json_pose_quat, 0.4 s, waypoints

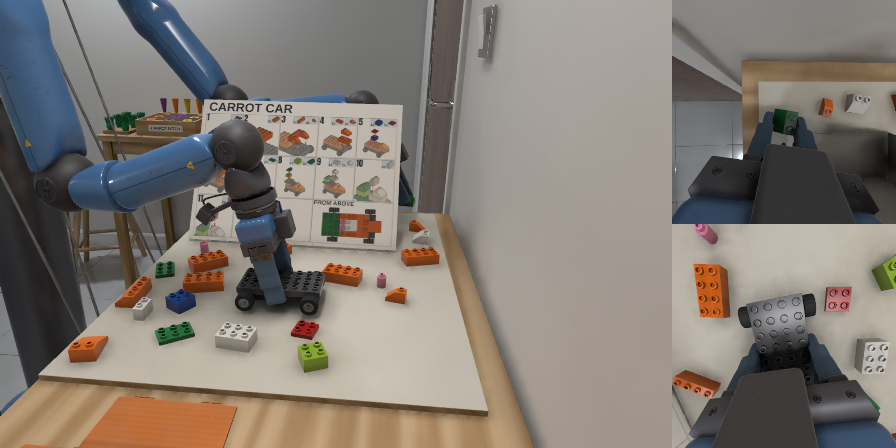R 498 -304 37, 25 -2 -97, -5 -100 0, 63. L 725 93 62, 47 -11 -88, -23 -97 0, 31. Base. Camera 612 -965 396, -4 93 -36, 100 5 1
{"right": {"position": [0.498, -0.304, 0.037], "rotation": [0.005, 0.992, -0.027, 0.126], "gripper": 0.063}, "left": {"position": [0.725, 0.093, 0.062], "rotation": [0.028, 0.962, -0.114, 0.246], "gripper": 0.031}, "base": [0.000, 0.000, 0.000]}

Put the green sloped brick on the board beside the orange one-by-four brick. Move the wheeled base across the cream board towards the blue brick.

{"right": {"position": [0.498, -0.304, 0.033], "rotation": [0.002, 0.992, -0.028, 0.124], "gripper": 0.053}, "left": {"rotation": [0.028, 0.962, -0.118, 0.247], "gripper": 0.000}}
